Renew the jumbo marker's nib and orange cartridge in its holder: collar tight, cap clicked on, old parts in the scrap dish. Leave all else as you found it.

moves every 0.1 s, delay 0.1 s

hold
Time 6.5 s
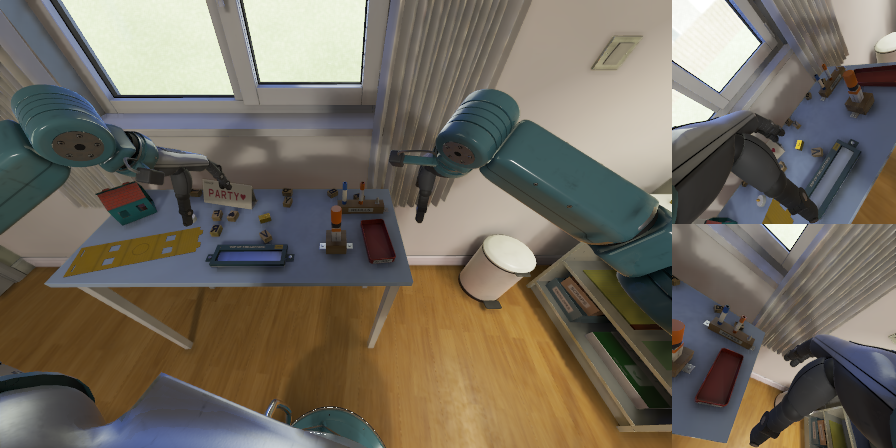C546 R543577347500600500529500596096t515488623i521606624m504606625e591550280 L430575344500600500471500404096t515512623i523394624m506394625e371555278

hold
Li501500500
Li502500500m501500500
Li502500500m502500500
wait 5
B503497502
B510490509
B520480517
B529471525
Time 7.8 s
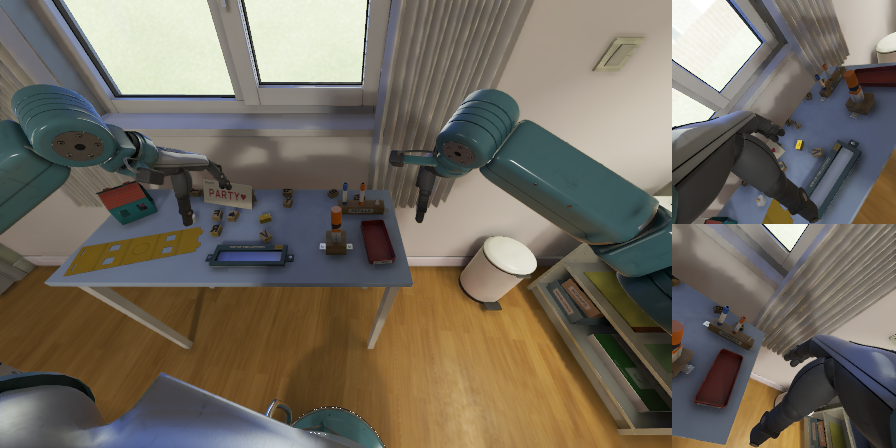C546 R543576347500600500529500596096t515488623i521606624m504606625e592550280 L430575344500600500471500404096t515512623i523394624m506394625e371555279

B536465531
B541461535
B543458537
B543459537
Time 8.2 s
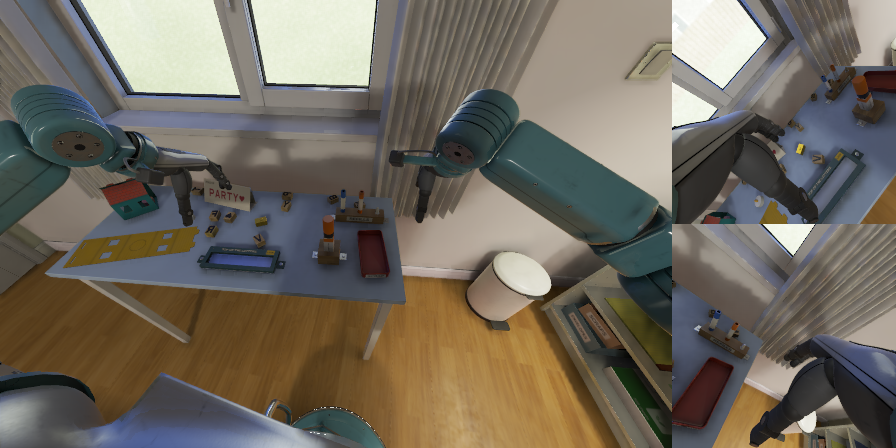C546 R543577347500600500529500596096t515488623i521606624m504606625e591550280 L430575344500600500471500404096t515512623i523394624m506394625e371555278

B540462534
B534467529
B526474523
B517483516
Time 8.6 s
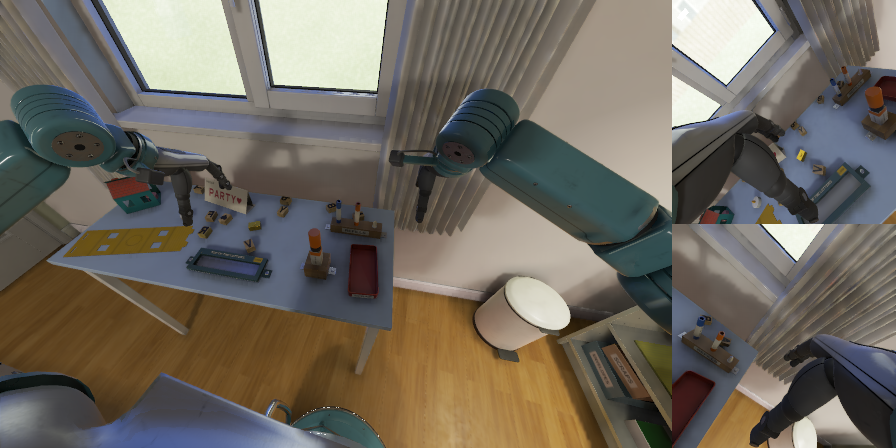C546 R543577347500600500529500596096t515488623i521606624m504606625e591550280 L430575344500600500471500404096t515512623i523394624m506394625e370555278

B508492507
hold
hold
hold
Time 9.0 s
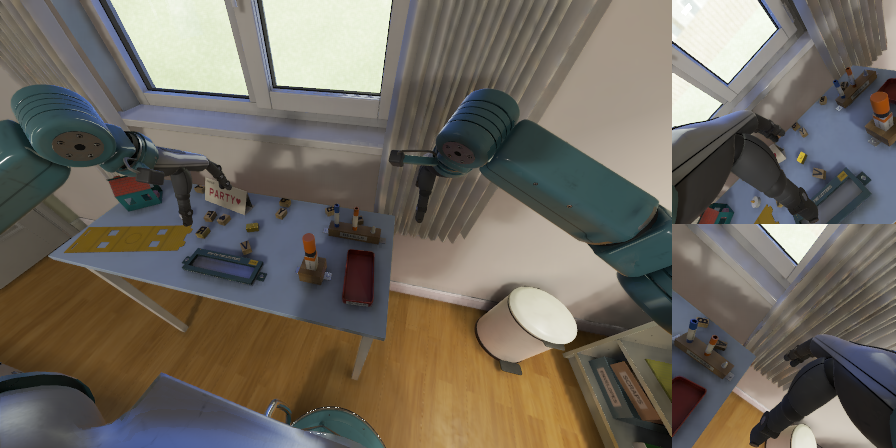C546 R543577347500600500529500596096t515488623i521606624m504606625e591550280 L430575344500600500471500404096t515512623i523394624m506394625e370555278

hold
hold
hold
hold
R500505500e495517501 L500505500e501507501
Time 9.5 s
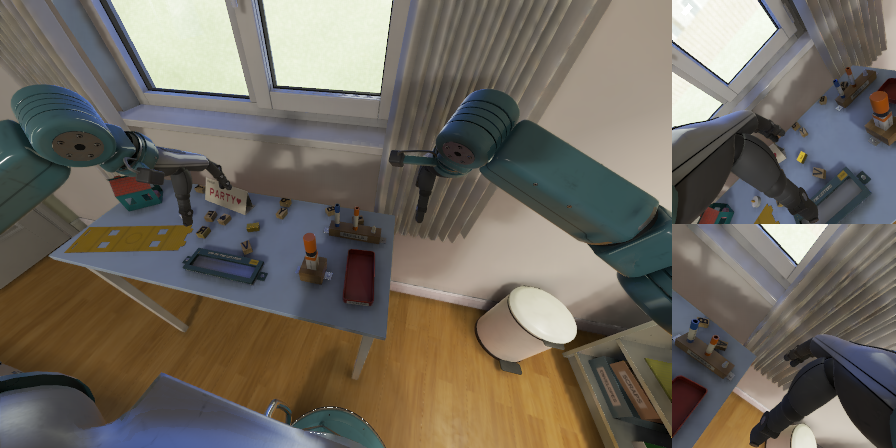C546 R543577347500600500529500596096t515488623i521606624m504606625e591550280 L430575344500600500471500404096t515512623i523394624m506394625e371555278

R500513501e488539503 L500512501e503519503
R500520501e484552505 L500519501e504528505
R500518501e482550505 L500518501e504529505
R500511499e480541503 L500512499e504522504
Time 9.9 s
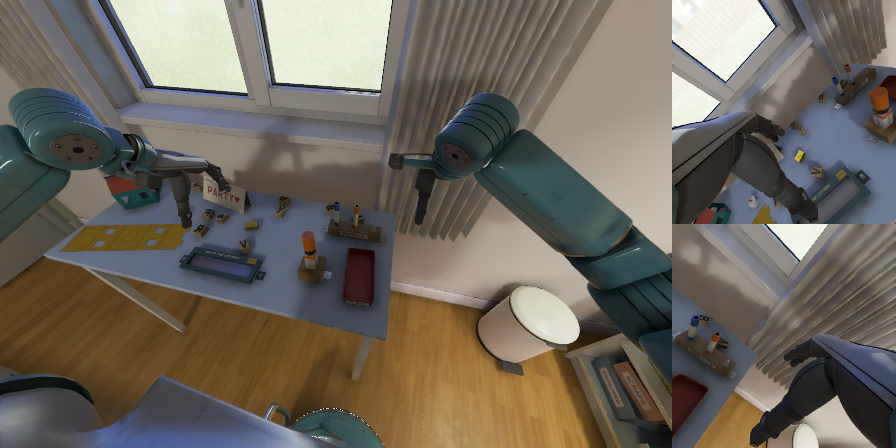C546 R543577346500600500529500596096t515488623i521606624m504606625e587559279 L429575342500600500471500404096t515512623i523394624m506394625e371558277

Re483525501 L500503499e502510502
L500499499
hold
R500501500
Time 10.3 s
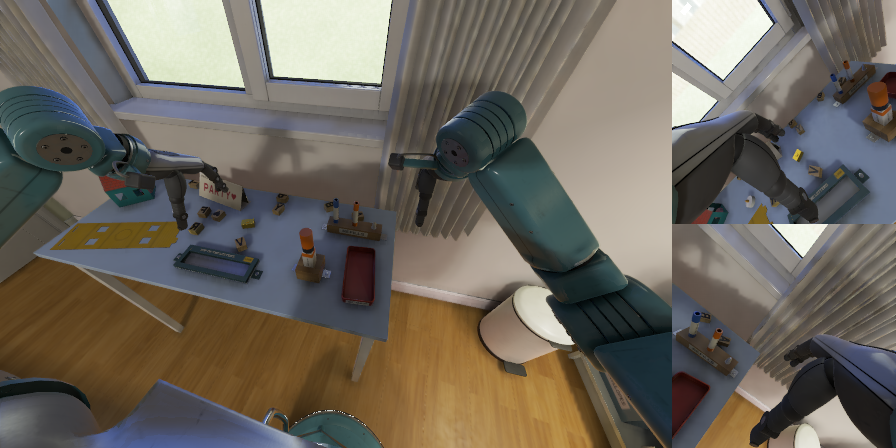C546 R542576344500600500529500596096t515488623i521606624m504606625e580568279 L429574341500600500471500404096t515512623i523394624m506394625e372560277

hold
R502499499 L502501500500501500500t500496501i500507501m500504500
R508498498e510495497 L508502499500503500500t500491501i500513501m500510500
R517496495e519492494 L517503499500507500500t500489501i501514501m500512500
